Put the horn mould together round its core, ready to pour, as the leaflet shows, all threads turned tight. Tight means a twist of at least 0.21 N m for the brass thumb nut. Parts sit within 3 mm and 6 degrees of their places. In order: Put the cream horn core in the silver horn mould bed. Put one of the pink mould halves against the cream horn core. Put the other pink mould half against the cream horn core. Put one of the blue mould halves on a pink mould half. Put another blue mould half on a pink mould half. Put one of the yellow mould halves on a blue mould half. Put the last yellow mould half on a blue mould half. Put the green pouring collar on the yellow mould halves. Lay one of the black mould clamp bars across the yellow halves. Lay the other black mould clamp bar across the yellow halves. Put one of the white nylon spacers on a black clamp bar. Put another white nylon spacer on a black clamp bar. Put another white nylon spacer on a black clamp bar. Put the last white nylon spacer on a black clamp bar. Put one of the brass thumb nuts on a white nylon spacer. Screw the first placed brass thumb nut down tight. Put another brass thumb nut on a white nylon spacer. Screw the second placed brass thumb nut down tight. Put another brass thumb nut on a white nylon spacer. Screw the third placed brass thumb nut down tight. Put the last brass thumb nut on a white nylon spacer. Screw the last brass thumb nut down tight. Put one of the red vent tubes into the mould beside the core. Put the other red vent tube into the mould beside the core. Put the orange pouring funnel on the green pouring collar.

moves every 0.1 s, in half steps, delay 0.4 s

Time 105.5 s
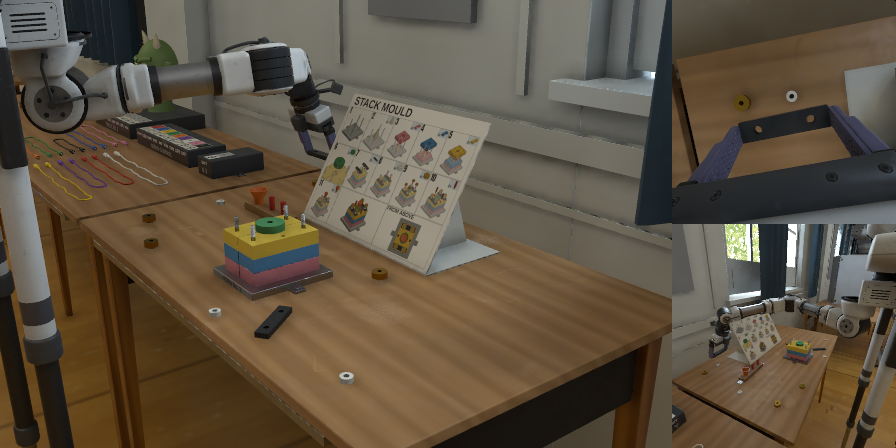C520 R484617698524595521565500424099e469549593

R479488390499488502500
R489490390499486502500
R498492388499488502500
R505494385499488502500
R511494387500490500500
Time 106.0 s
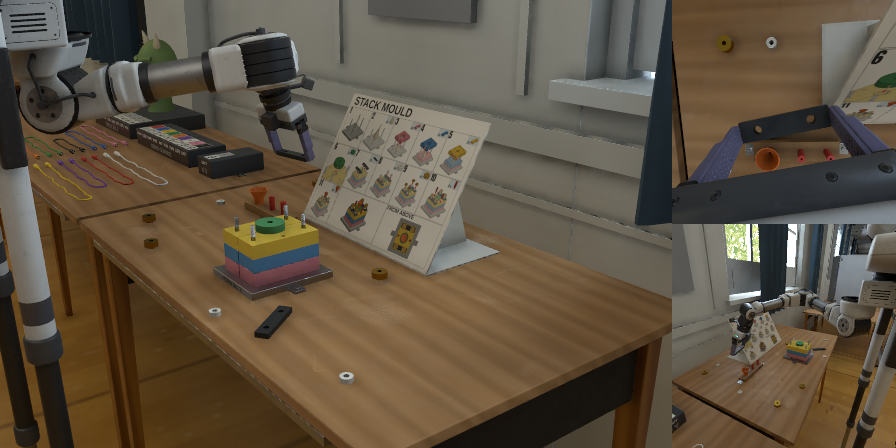C520 R471611672521595523573500431099e469544566

R514496390500490500500
R516498401499492502500
R515500418499494502500
R514500440
R509500459
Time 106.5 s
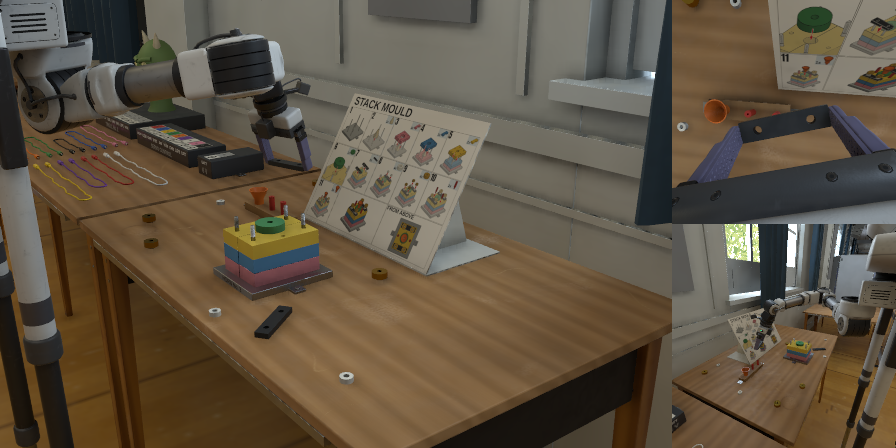C520 R472609643519595525580500440099e459542535

R505500481
R502500494
hold
R500500500
B500500499
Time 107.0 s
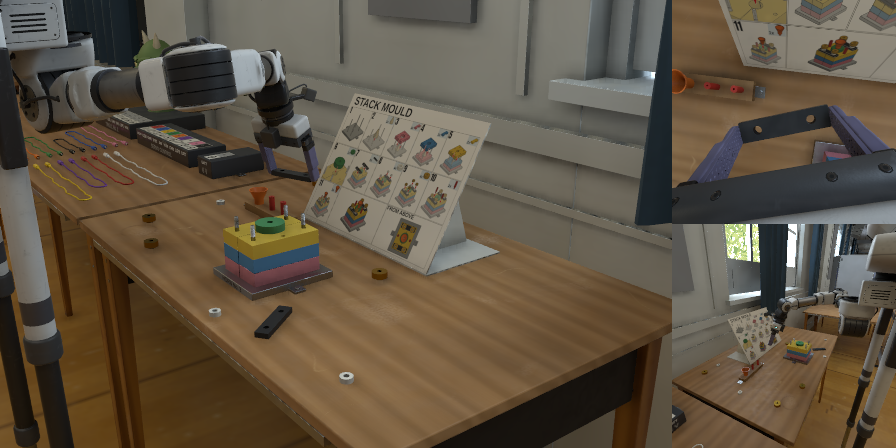C520 R475609626517595525582501443099e451543522

B499504491
B497510476
B495517460
B493523446
B493527437
B493528434
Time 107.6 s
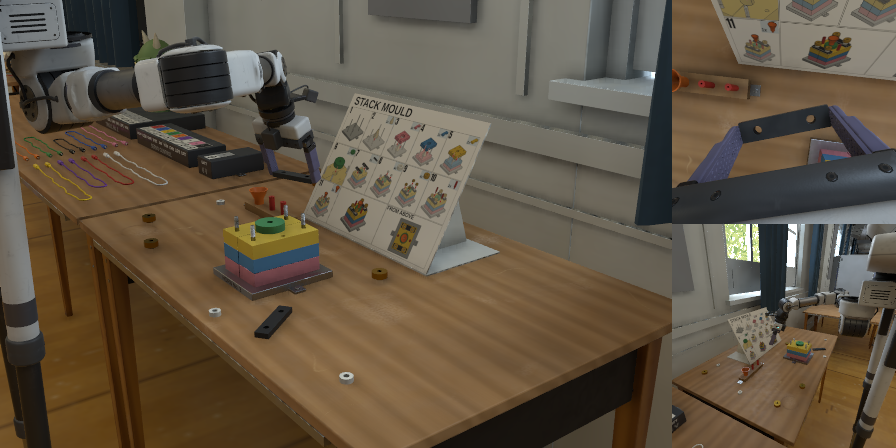C520 R476609622517595525580501440099e449543519

B493527436
B493525443
B494520454
B496513469
B499505486
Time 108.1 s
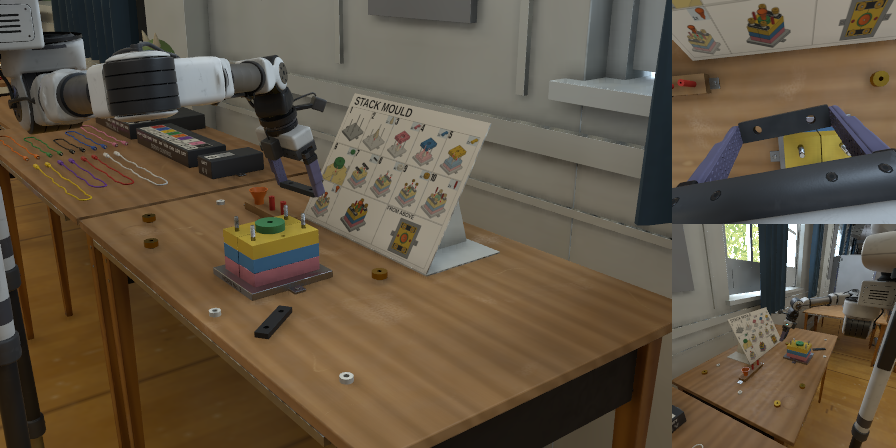C520 R480609598523595520565501424099e430543503

hold
hold
hold
hold
hold
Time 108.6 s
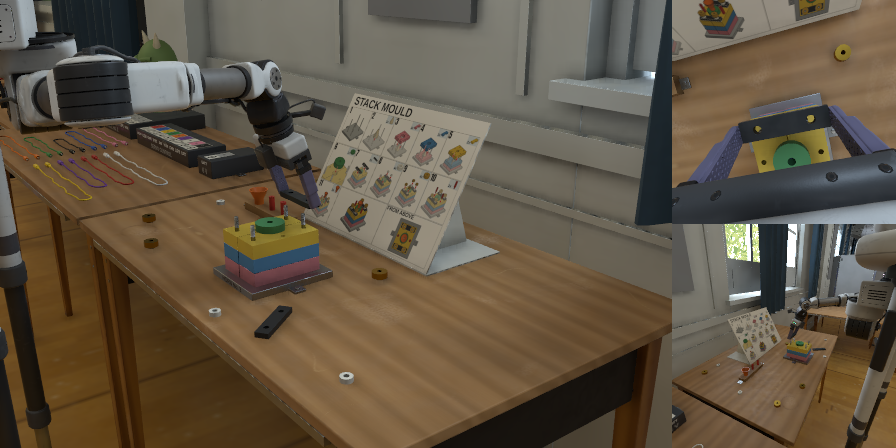C520 R480609587525595518557501418099e421543498

R491506498
R482510497501500498500
R484510498
R491510498
R496512499
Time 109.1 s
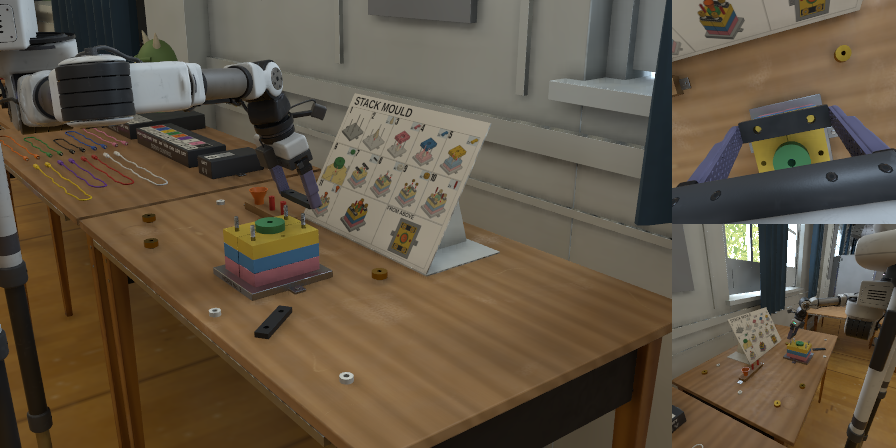C520 R480609587524595518557501418099e422543498

R498514499
R498520499
R500524500
R500526500
R500524500
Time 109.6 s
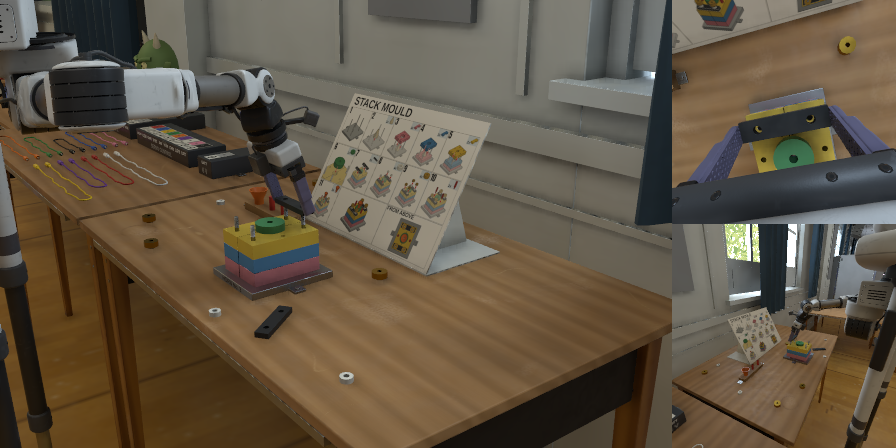C520 R477613587525595518557501418099e420545497

R500518500
R500512500
R500506500
hold
hold
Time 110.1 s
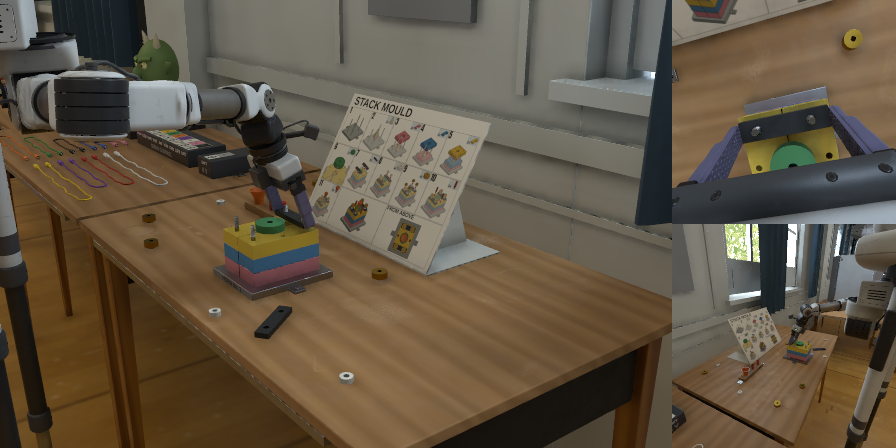C520 R477619587525595518557501418099e420547497

R500502500500500500510
R500502500500500500506
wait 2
R500492500
R500480500
R500456500
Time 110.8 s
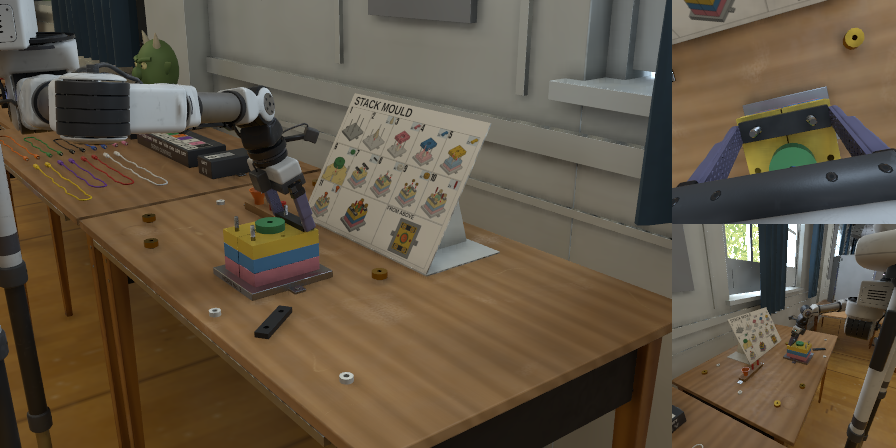C520 R477620587525595518557501418109e421548496

R500428497500502500500
R500436477503520500500
R498478440507552500500
R498512420510576500460
R498520420513584500460e445512473
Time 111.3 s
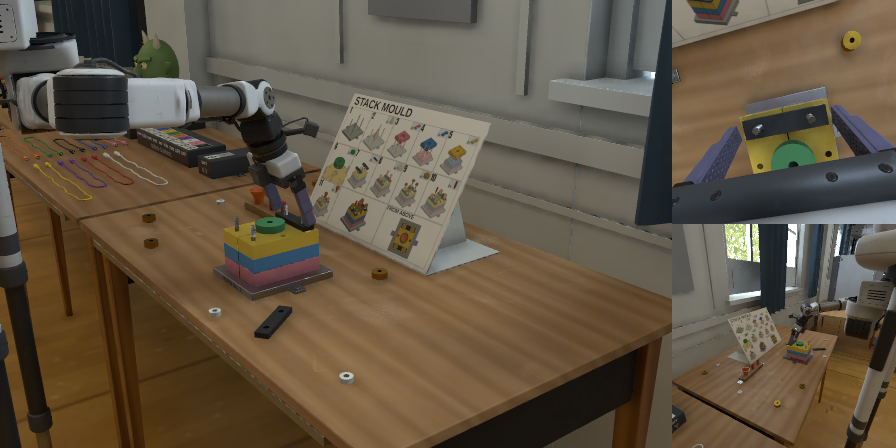C520 R477615587525595518557500418105e420546497

R497518429512584501460e461512482
R496516434512584504500e468512486
R498516438512586504500
R495516441514586505460
R494516442514584508469
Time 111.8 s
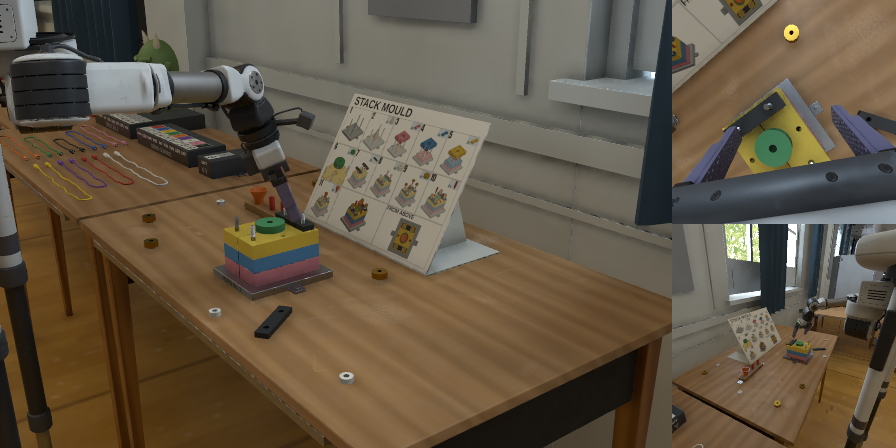C520 R477610572532594510513507401105e408542491

R493516444514584511500
R493520444516584512500
R492522445516582512500
R490528444516582515500
R490532444516582515500
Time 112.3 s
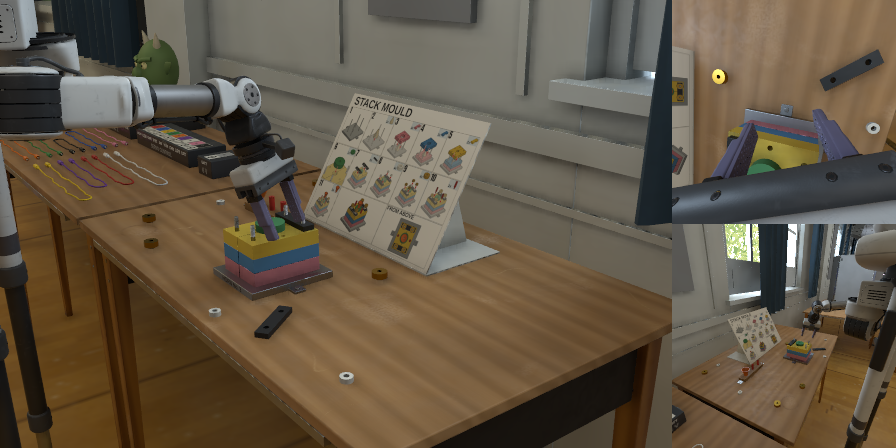C520 R476614556530595496439516422065e402545488

R492538448515578517500e486534492
R493544457513566515500
R495544471510552513500
R497538485508536509500
R496526495506520505500
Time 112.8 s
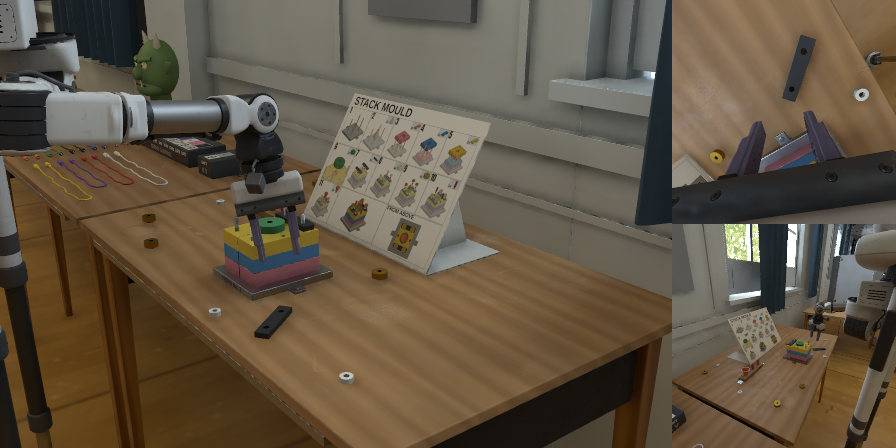C520 R474621540510599494401510496046e397552486

R500512497502508501500
hold
R500500500
hold
R500512500
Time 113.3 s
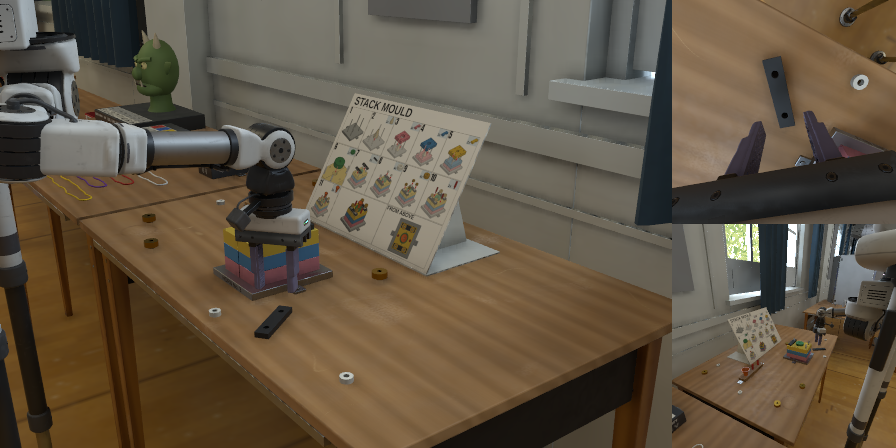C520 R473631534500600501405500532046e397557486

R500532503
R502548504
R502552501
R500544500
R500528500
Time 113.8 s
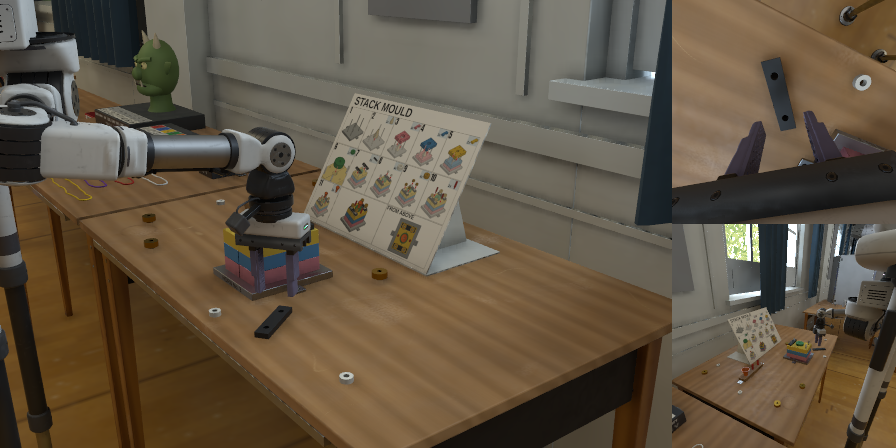C520 R473634534500600500405500532046e397559486

R502514501
R500506500
hold
R500500500500500500460
R500500500500498500460
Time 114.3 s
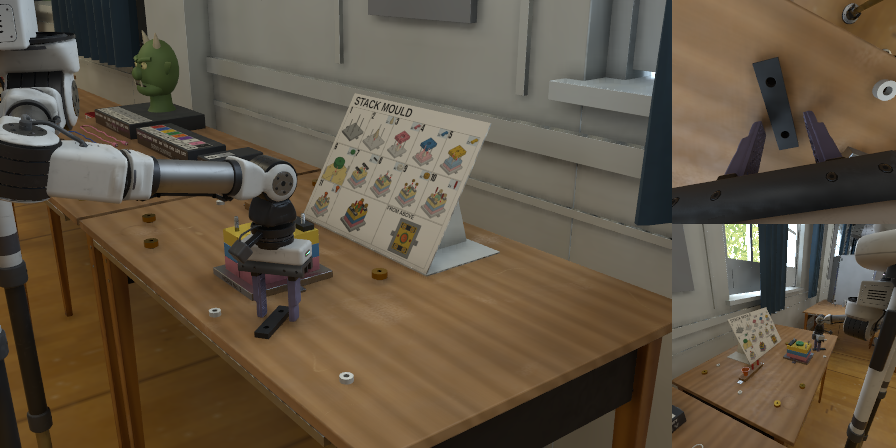C520 R473643535500600500405500532046e399564487

R500500500500498500460
R500500500500500500500
hold
R500500500500500500467
hold
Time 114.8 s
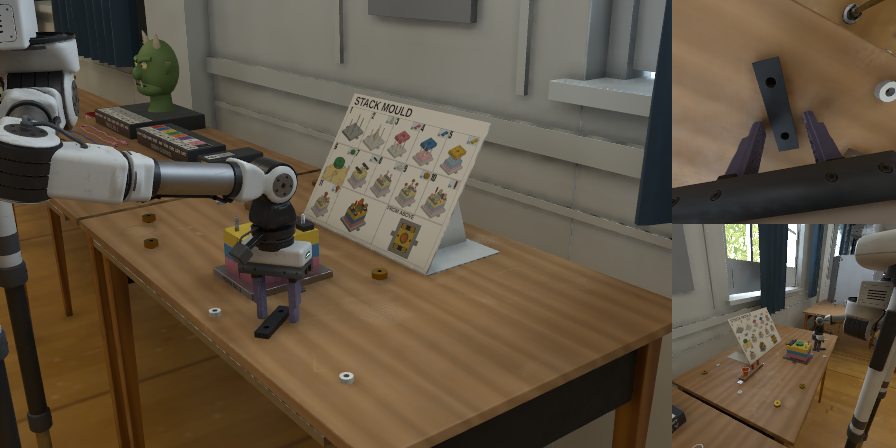C520 R473644535500600500405500531046e399564487

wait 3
R500490500
R499476502500498500500
R495448504500490500500
R490422507500480500500
R477410517500468500500e482456497
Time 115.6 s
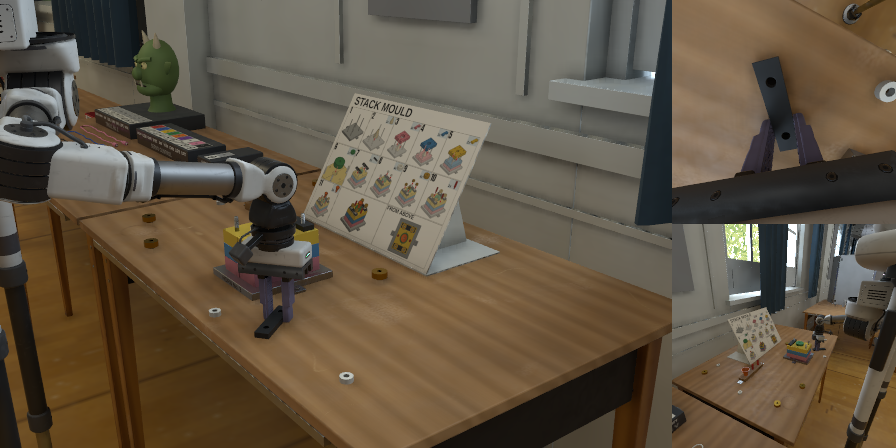C520 R473643535500600500405500531023e399563487

R462414529499458502500e478460496
R449424539499452502500
R441436550500450503500
R443448564502448501500
R449460577502448501500
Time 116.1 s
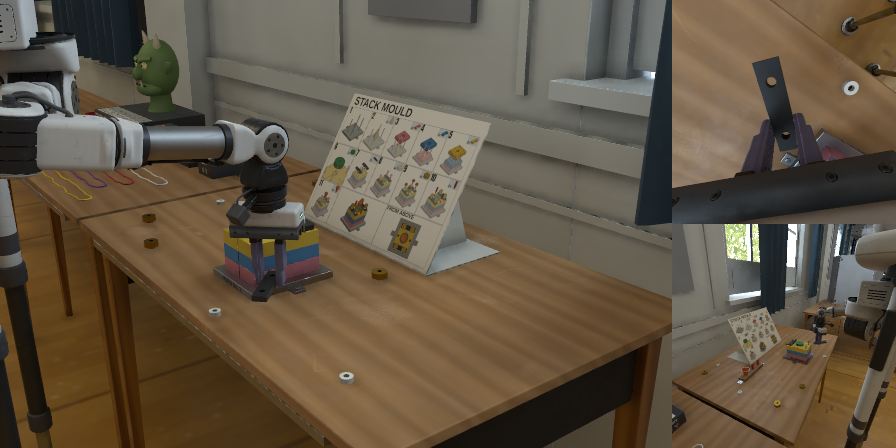C520 R469626537501600500401501514023e396555486

R460472588502450501500
R469480592500454503500
R478488587499462502500
R485494575500472500500
R490498555503482500500
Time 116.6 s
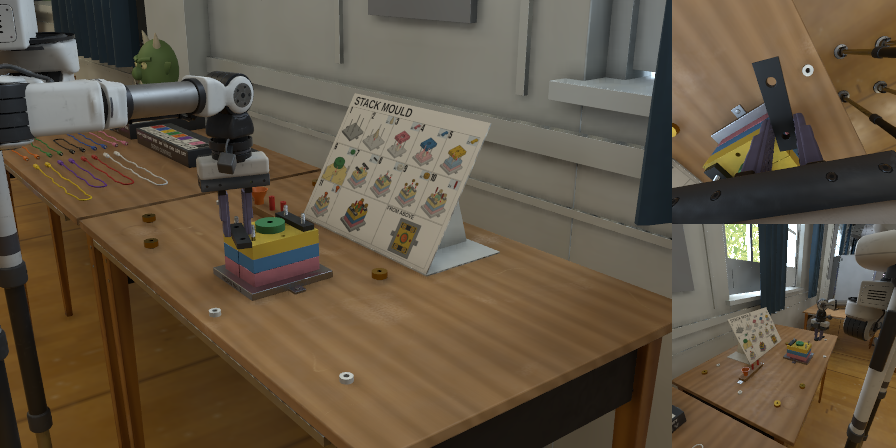C520 R454611556500600500407500463023e395546487

R495498536502490501500
R498500519
hold
hold
hold
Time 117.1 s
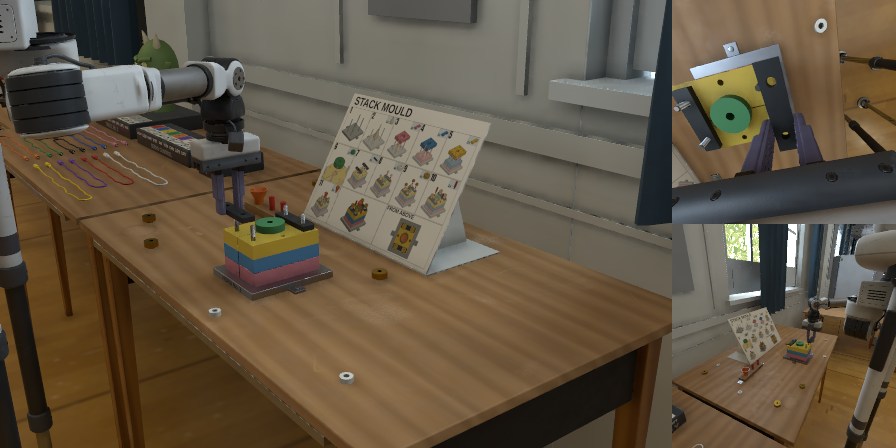C520 R450609573499600500418499442023e410545492

hold
R511508506500500497500
R517514511
R517516511500500497500
R511514506
R506514502
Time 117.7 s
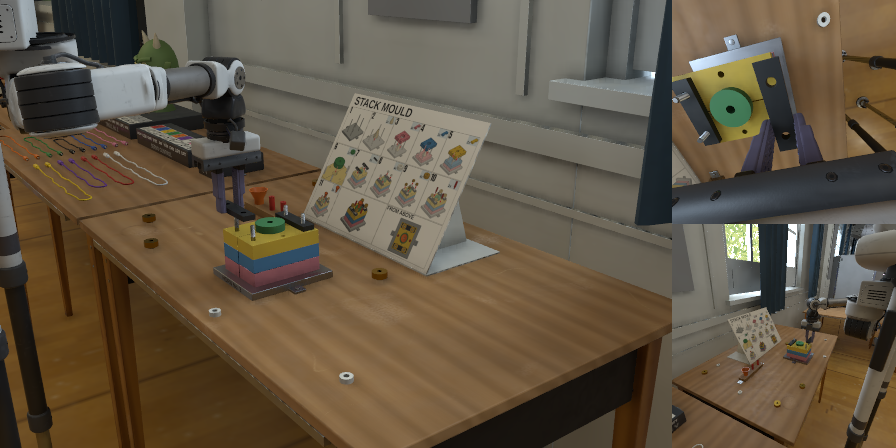C520 R451610574500600500418500442023e412545492

R502514501
R500518500
R498522499
R498524499
R500522500
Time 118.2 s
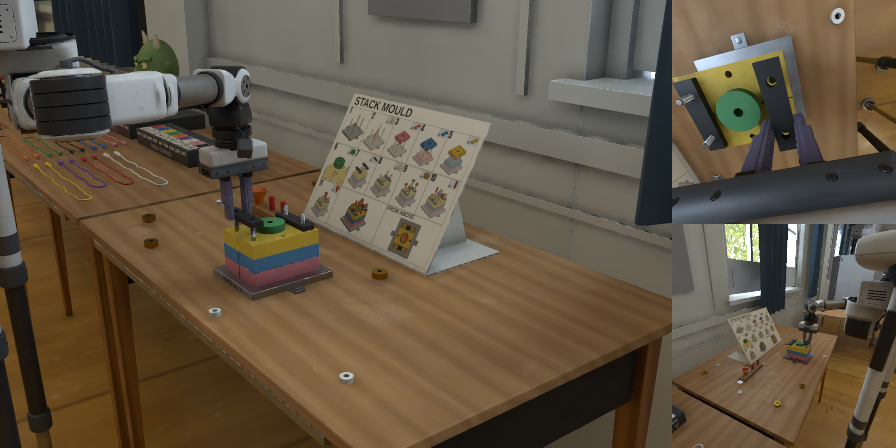C520 R453614576501600500418500442023e415547494

R500518500
R500512500
hold
hold
R501506498498500499500
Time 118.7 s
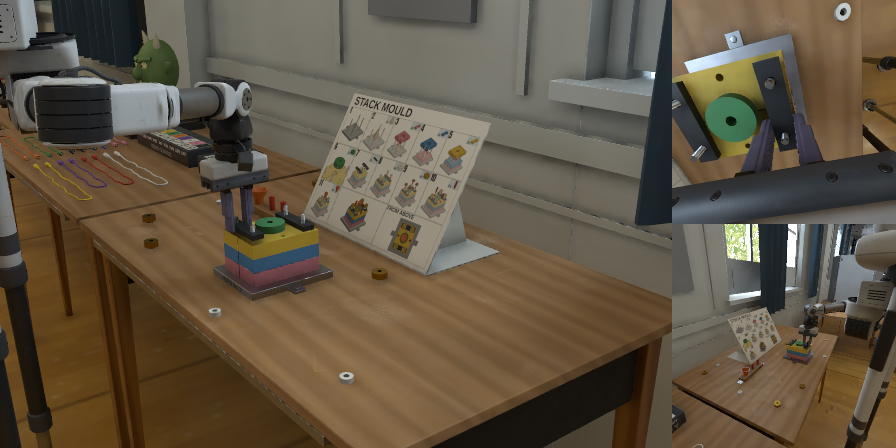C520 R453619575501600500418501442024e415549493

R504502498
R503500500
R502500504
R498500503
hold
R497500498
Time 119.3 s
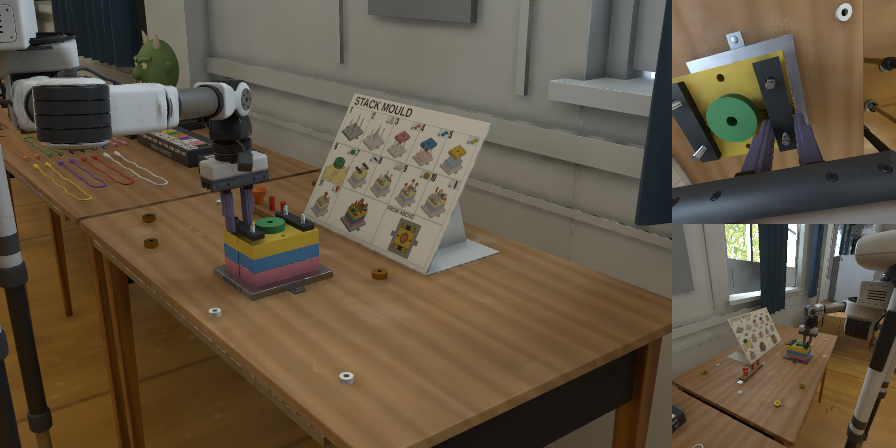C520 R453619575501600500418501442023e415549494

R498500496
R501500496
R502500497
R503504500
R502506501
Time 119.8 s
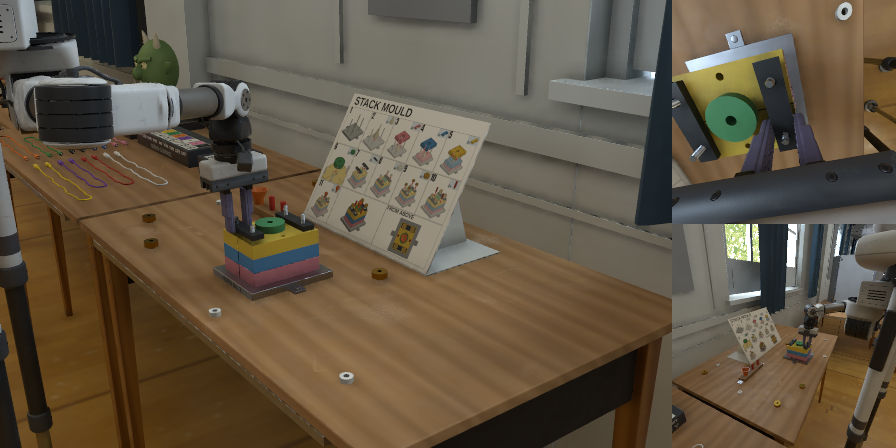C520 R453619576502600500418501442023e415549493

R499506502
hold
R500500500
hold
hold
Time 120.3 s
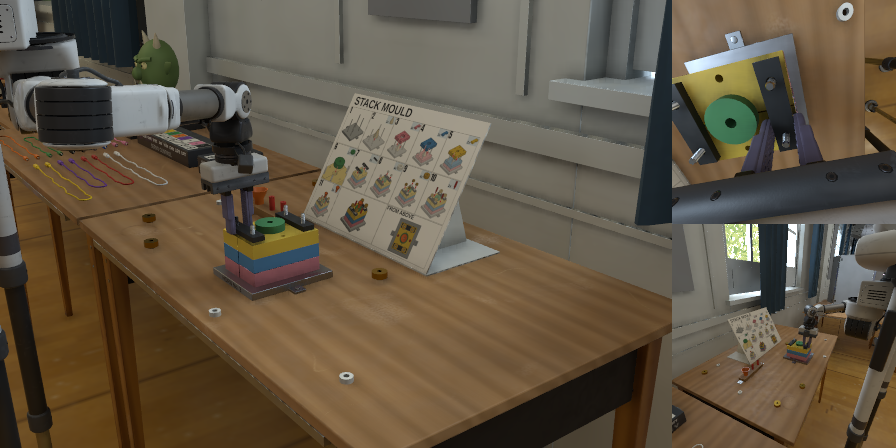C520 R453620575502600500418501442023e416549494

hold
R500500500500500500510
R500500500500500500506
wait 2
R500492500
R500480500
R500456500e494484498
R500424500e492470501
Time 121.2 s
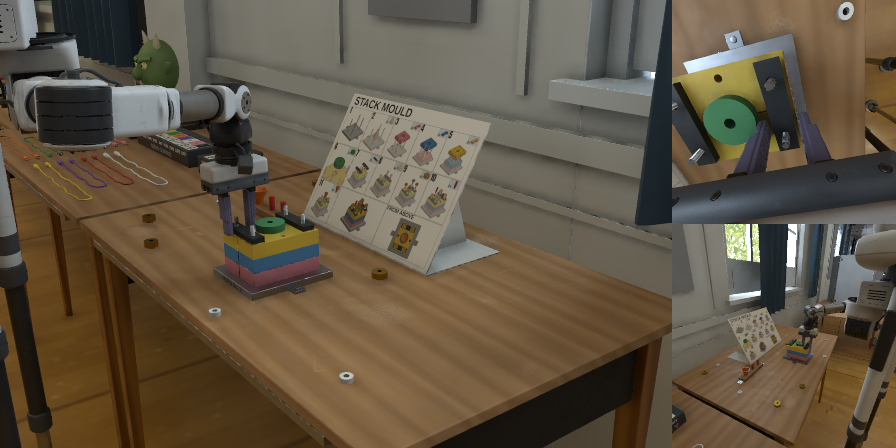C520 R453620575502600500418501442033e415549494

R495428481500506500514
R487466442500518500500
R482510413502530501500
R481544404502538501500
R481562407500540503500
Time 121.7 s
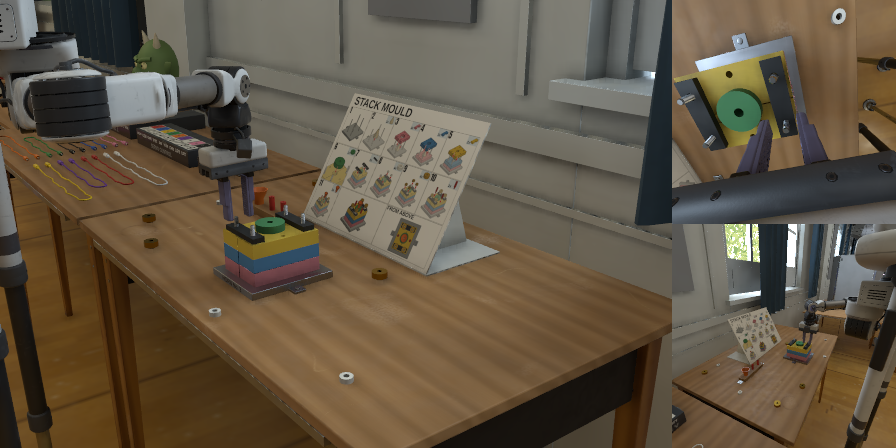C520 R453609575502600500418501443029e412544493

R481570410499542502500
R482568418499538502500
R484562429500530500500
R489554449500520500500
R495542471499512502500
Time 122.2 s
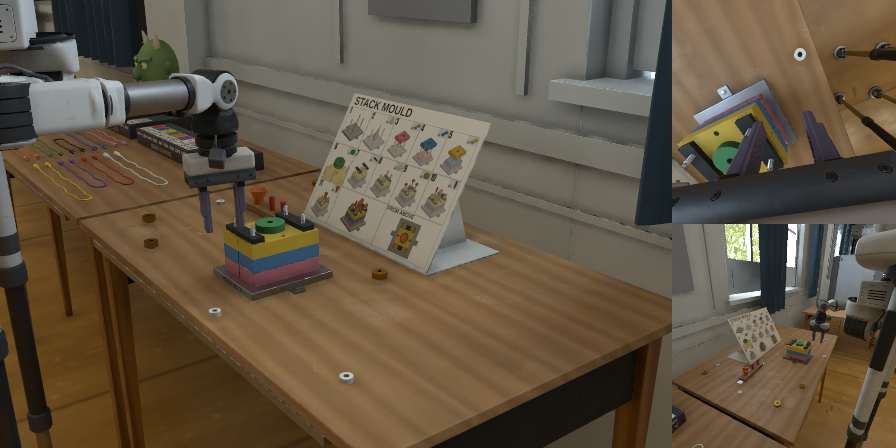C520 R449616553501600500405501470044e387550484

R497526488499506502500
hold
R500502497
hold
hold
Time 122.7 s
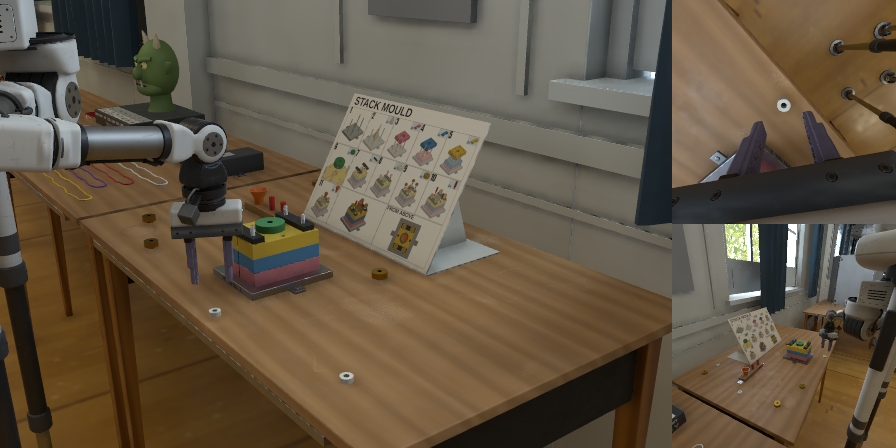C520 R446630539500600500400500490044e377555483

R502520504
R501542506
R502552504
R500548500e504532501
R499536502e500528500
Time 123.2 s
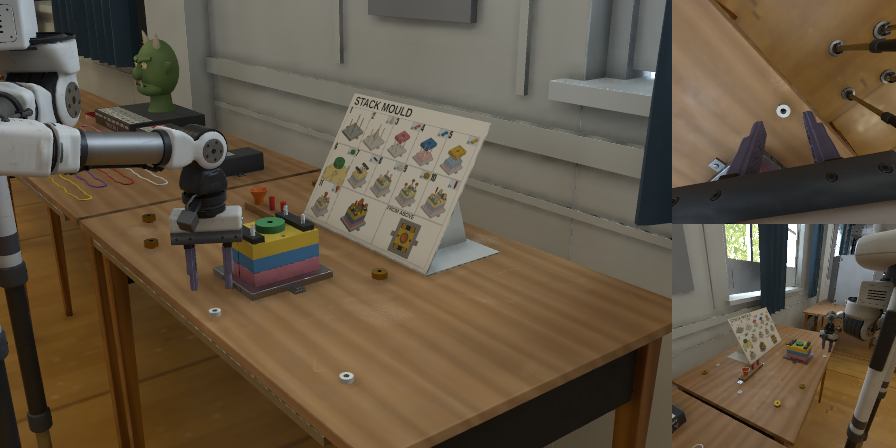C520 R446631539500600500400500491044e377556483

R500522500
hold
hold
R500500500498500499460
R500500500498500499460
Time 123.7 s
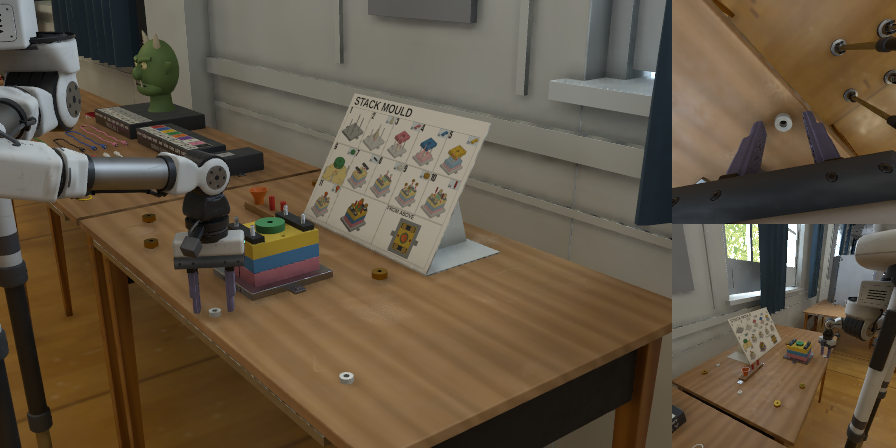C520 R446642540500600500400500491044e378563483

R500500500500500500460
hold
R500500500500500500460
R500500500500500500473
hold
